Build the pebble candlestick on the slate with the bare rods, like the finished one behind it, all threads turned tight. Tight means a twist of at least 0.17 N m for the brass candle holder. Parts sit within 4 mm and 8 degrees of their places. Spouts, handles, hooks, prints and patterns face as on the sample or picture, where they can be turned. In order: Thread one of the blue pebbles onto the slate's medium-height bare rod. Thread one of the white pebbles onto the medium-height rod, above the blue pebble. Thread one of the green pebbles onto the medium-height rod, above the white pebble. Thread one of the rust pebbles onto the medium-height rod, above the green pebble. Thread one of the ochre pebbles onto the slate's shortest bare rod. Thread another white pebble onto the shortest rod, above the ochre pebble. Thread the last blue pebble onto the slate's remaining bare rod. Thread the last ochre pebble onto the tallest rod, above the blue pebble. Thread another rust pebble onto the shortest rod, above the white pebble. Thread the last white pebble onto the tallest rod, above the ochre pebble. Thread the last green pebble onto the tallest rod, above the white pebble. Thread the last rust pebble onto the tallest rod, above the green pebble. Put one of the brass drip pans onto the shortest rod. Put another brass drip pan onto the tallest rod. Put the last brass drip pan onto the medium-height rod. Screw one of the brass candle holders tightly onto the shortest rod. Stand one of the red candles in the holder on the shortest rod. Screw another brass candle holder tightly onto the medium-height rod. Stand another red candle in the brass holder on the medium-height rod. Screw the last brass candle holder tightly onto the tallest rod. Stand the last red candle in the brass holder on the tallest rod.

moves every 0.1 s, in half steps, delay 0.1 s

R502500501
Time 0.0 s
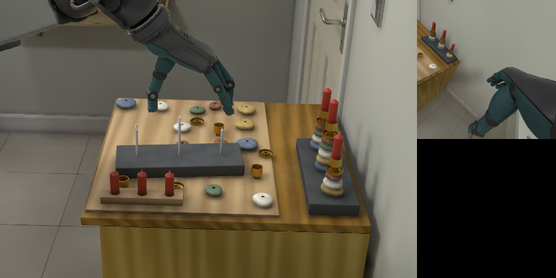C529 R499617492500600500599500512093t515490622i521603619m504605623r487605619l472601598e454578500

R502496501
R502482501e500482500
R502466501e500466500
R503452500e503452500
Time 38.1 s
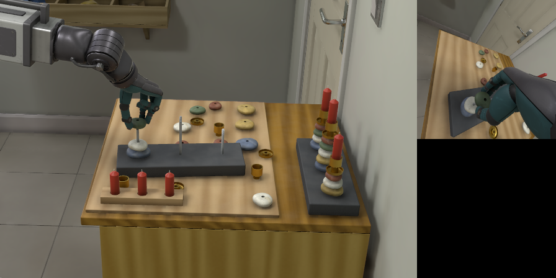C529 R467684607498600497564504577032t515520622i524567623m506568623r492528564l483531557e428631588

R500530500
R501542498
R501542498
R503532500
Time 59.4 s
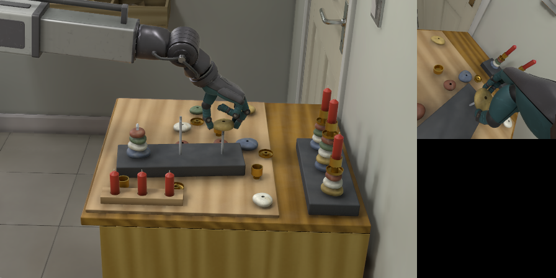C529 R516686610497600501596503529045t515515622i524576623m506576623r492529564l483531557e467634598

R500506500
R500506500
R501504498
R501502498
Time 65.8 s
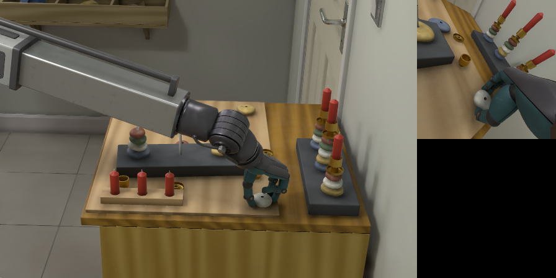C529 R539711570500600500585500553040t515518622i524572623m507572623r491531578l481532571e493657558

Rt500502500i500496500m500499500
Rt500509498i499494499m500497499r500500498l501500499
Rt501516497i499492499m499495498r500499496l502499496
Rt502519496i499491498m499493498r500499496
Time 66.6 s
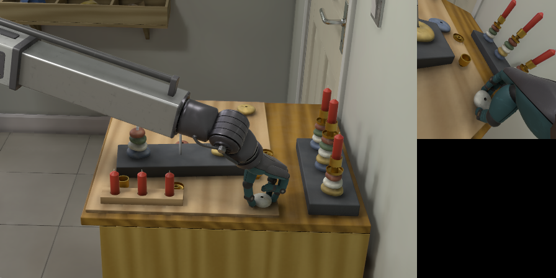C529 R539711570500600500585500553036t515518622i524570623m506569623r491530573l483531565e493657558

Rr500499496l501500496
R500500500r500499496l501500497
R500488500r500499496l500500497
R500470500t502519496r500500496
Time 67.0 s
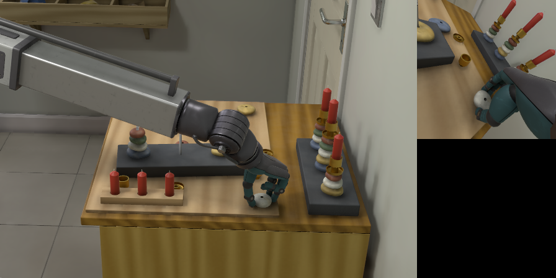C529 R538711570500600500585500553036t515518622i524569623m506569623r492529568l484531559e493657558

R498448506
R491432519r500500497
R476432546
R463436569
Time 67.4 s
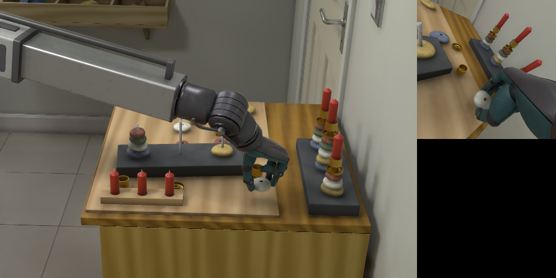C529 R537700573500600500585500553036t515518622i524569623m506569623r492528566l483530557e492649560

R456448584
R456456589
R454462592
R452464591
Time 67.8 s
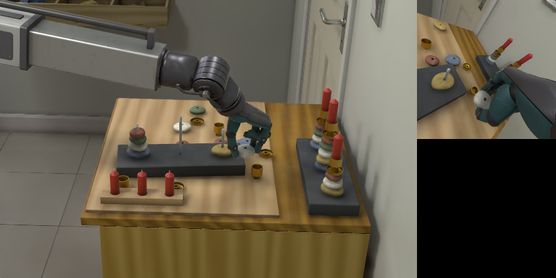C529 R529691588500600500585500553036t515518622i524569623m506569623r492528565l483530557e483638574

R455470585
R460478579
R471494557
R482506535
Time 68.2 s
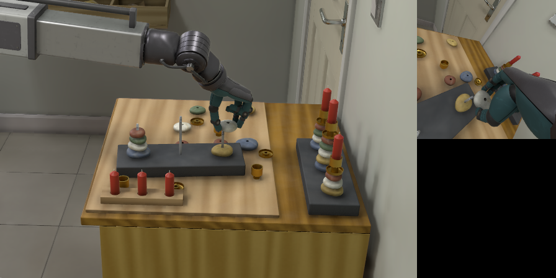C529 R518684608500600500585500553036t515518622i524569623m506569623r492528565l483530557e473633590

R494510513
hold
hold
hold
R502502501497500503500
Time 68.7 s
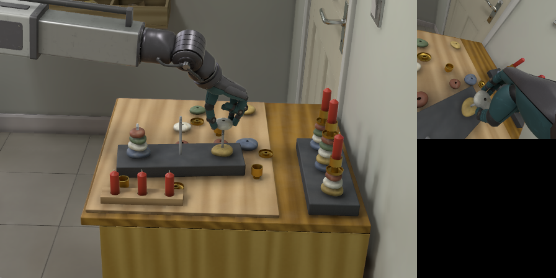C529 R517685611500600500585500553036t515518622i524569623m506569623r492528565l483530557e470634594

R502506501495500506500
R502506501
R500506500
R500506500
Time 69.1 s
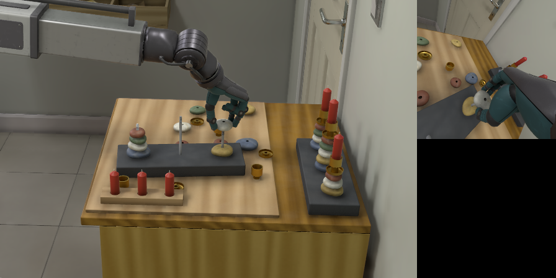C529 R517686611497600498585503553036t515518622i524569623m506569623r492528565l483530557e472634595

R501506498
R501506498
R500506500t503519496r500501497l501501500
hold
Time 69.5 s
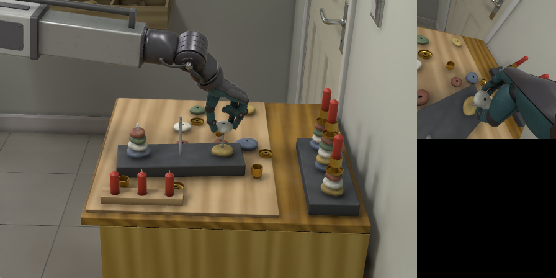C529 R517688611497600498585503553036t515518622i524569623m506569623r492528565l483530557e472635595

hold
hold
R501514498
R501530498
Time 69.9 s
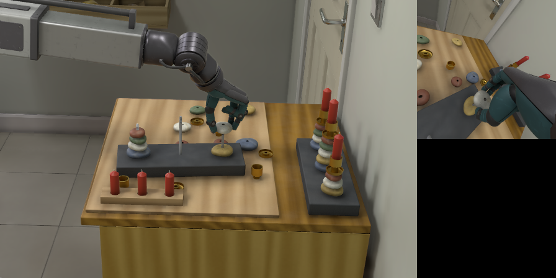C529 R517688611497600498585503553036t515518622i524569623m506569623r492529564l483531556e472635595

R501542498
R500544500
R500534500
R500522500
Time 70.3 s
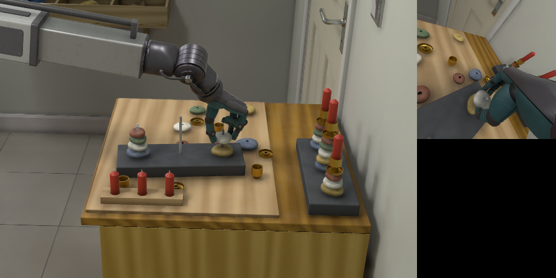C529 R517695611497600498584504553036t516518622i524569623m506569623r492529564l483531556e472642595

hold
R500504500
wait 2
R501498498t501510498i499495499m500496499r500500499
Rt501500500i501500500m500499500r500500499l500500499
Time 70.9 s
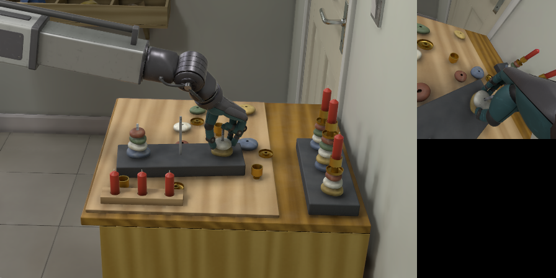C529 R517699611497600498585503553036t516518622i524569623m506569623r492529564l483531556e472644595

R500496500t500499500i500501500m500501500r499500500l499500500
R500494500r499500500l500500501
R500482500500502500500t500500499i499501500m500501500r501500500l501500501
R502466501t500499500i500501500m500501500r501500500l501500500
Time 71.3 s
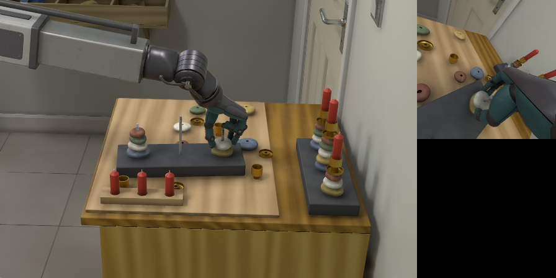C529 R517698611497600498585503553039t516517622i524571623m506570623r492529564l482531556e472644595

R508444509500506500500t500496500i500506500m500507500r500500503l500500504
R518434521501508498500t499494500i500510500m500510500r499499505
R536458547501510498500t499492500i500512500m500512500r499501509l499500507
R551492569501512498500t499491500i500511500m500511500l500501509
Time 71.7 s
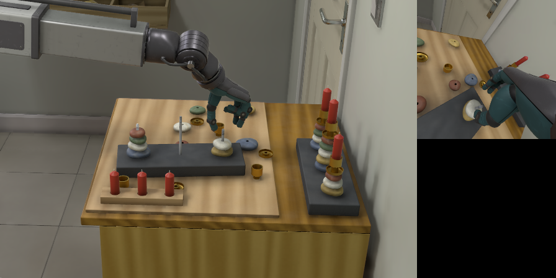C529 R519686615498600498587503549052t515512622i524579623m506579623r492528568l483531559e472635597

R559526578501514498500t500493500i500508500m500508500r500502507l500501507
R554544572501512496500t500497500r500501503l500501502
R539562553501510496500t500501500r500501503l500501502
R524570534503508497500l500500504
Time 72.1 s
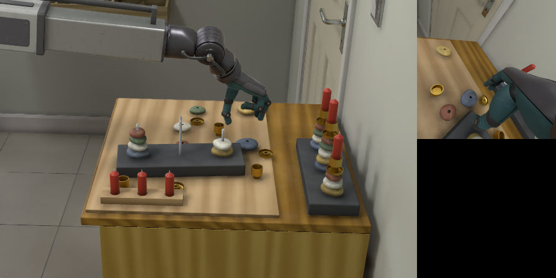C529 R530692630499600499591501542068t515505622i524588623m506588623r492530576l482532566e481638611

R511562515501506498500l500500504
R503544503
R500522497500502500500
hold
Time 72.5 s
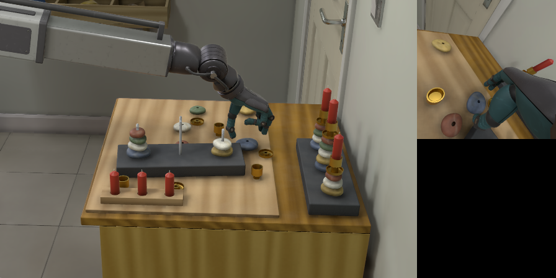C529 R532704633500600500592500538067t515506622i524589623m506588623r492531578l482532570e484649616

hold
hold
R500514500
R500526500
R500530500
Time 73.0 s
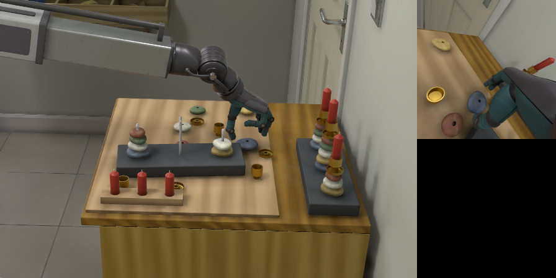C529 R532705633500600500593500538067t515506622i524589623m506588623r492531578l482532570e483650616

R500526497
R500520497
R501516498
hold
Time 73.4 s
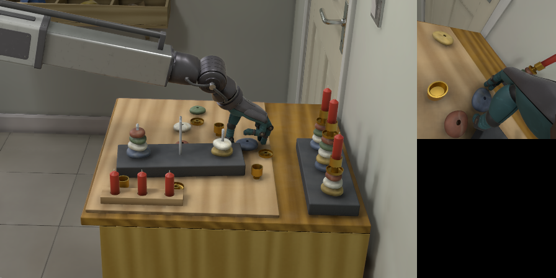C529 R532710633500600500593500538067t515506622i524589623m506588623r492531578l482532570e483655616

hold
Rm500501500
hold
Rt500502500m500498500
Rt500505500i500497500m500495500
hold
Rt500504500i500496500m500495500
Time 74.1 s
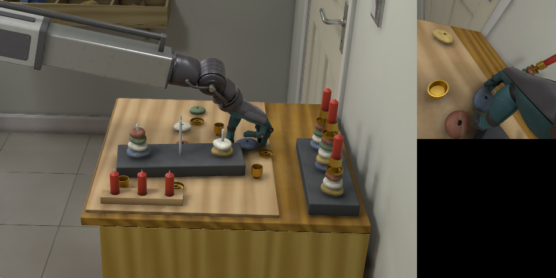C529 R532711633500600500593500538066t515507622i524588623m506588623r492531578l482532570e484656616

Ri500496500m500495500
Ri500496500m500495500
Rt500502500i500496500m500494500
Rt500503500i500496500m500494500
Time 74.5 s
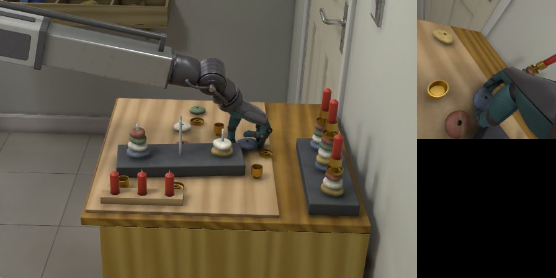C529 R532711633500600500593500538055t515512622i524583623m506581623r492531578l482532570e484656616

Rt500499500i500496500m500499500
Rt500500499i500501500m500498500
Rt500508499i500499500m500496499r500500498
Rt501514498i499496500m500493498r500499496l501500497
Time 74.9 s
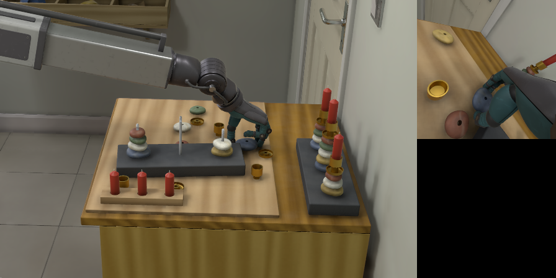C529 R532711633500600500593500538053t515511622i524580623m506578623r492531578l482532570e484656616

Rt501517498i499492500m500490498l501499496
Rm500490498r500499496l502499496
Rt501516497i499491499r500499496l501499496
Ri500492499r500499496l501499496
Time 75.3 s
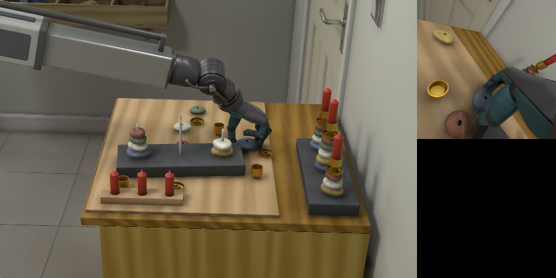C529 R532711633500600500593500538049t515514622i523579623m506577623r492530574l483531565e484656616

Rr500499496l501499496
R498498499r500499496l501500496
R500488500r500499496
R501472498r500499496l500500498
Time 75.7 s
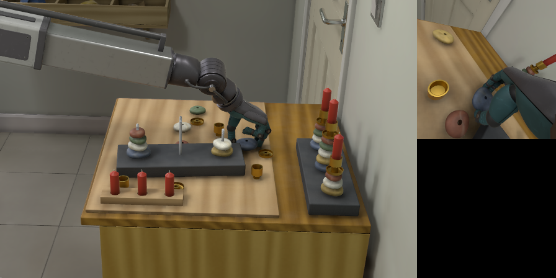C529 R532711633499600500593501538049t515514622i524579623m506577623r492529570l484530561e484656616

R501450498r500499496l500500498
R498430496
R484416488
R464414477t500516497r500501498l500501500
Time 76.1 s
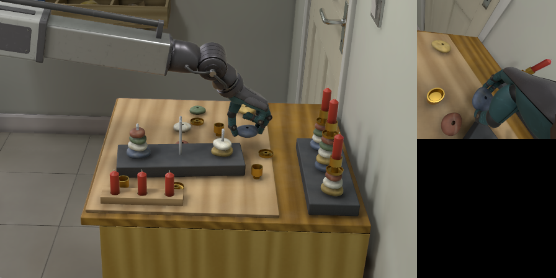C529 R532700633500600500593500538049t515514622i524579623m506577623r492528566l483530557e483648616

R442424466
R428438458
R420450451i499493500r499501497
R417458449
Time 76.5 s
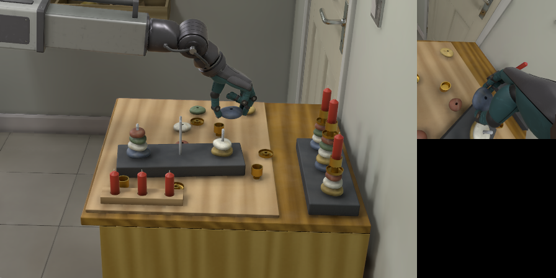C529 R521686627500600500593500538049t515514622i524579623m506577623r492529565l483531557e472634610

R416462447
R414464446
R419472450
R429480457
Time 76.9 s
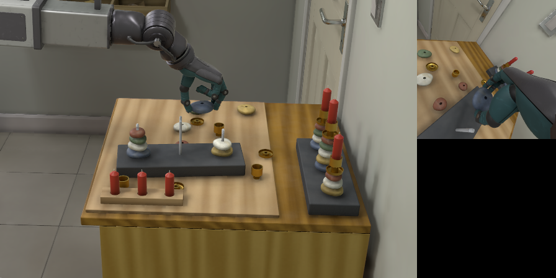C529 R501677614500600500593500538049t515514622i524579623m506577623r492529564l483531556e454627601

R448494468
R470508479
R487510491
hold
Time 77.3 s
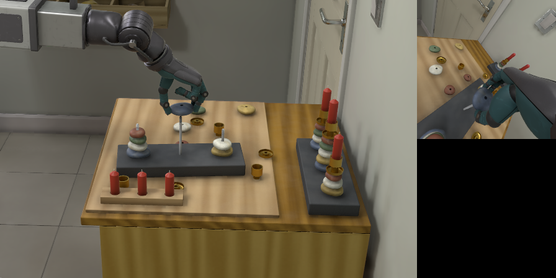C529 R492676609500600500593500538049t515514622i524579623m506577623r492529564l483531556e442625596

hold
R503500500499500502500
hold
hold
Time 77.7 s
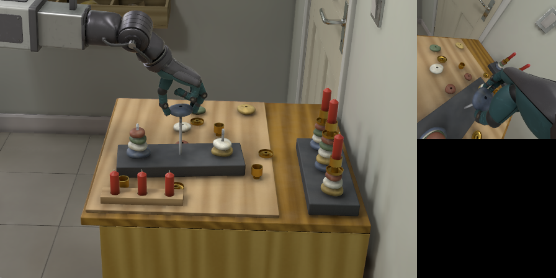C529 R491677608499600500593501538049t515514622i524579623m506577623r492529564l483531556e442626596

R501504498502500504500
R503508497505500507500
R503508497
R501506498503500503500
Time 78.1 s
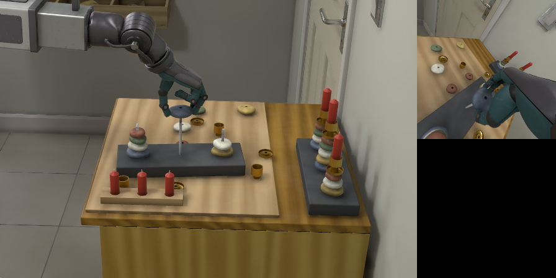C529 R492678608496600501592503538049t515514622i524579623m506577623r492529564l483531556e444626595

R501506498
R501506498
R501506498
R500506500
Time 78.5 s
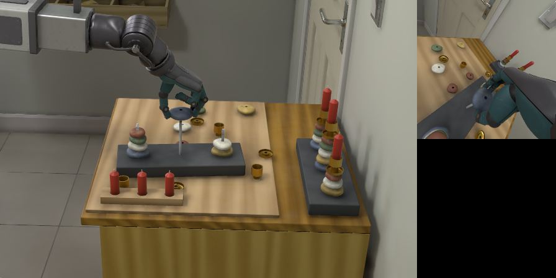C529 R492679608496600502592503538049t515514622i524579623m506577623r492529564l483531556e444627594

hold
hold
hold
R501516498
R501532498
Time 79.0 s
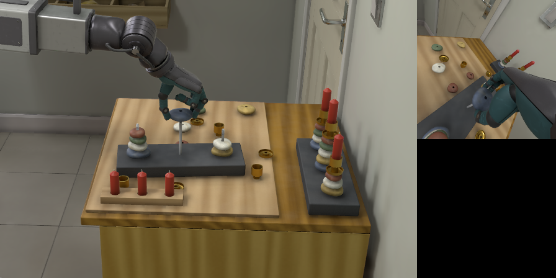C529 R491679608496600502592503538049t515514622i524579623m506577623r492529564l483531556e444628594

R501546498t502516497
R501552498
R500554500
R500554500
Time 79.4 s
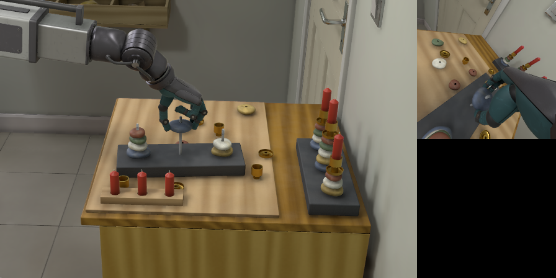C529 R492688608496600502592503538049t516514622i524579623m506577623r492529564l483531556e444635594

R502552501
R501548498
R501534498
R501522498
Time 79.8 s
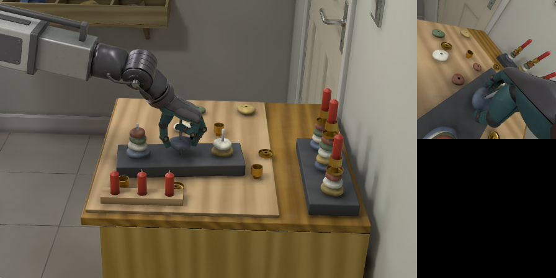C529 R492698608496600502592503538049t516514622i524579623m506577623r492529564l483531556e445644594

R502510501
R500504500
hold
hold
Rt500512498i499494499m500493498r500500499
